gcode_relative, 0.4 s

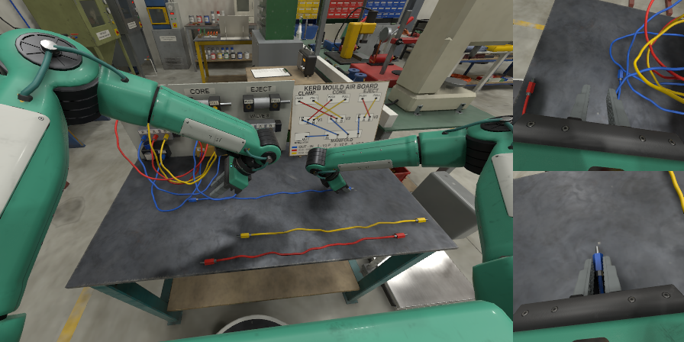R 571 -401 816, -1 -70 -71, -100 0 1, 15. L 507 79 937, 0 70 -71, 100 0 0, 26. Base. Head -6 44. Camera 138 -10 1365, 71 -7 -70, -10 -100 0

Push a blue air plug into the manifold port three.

T1 G91 G1 X1.9 Y-23.5 Z28.2 A0.0 B0.0 C0.0 S0.4
T2 G91 G1 X2.9 Y-4.4 Z-3.0
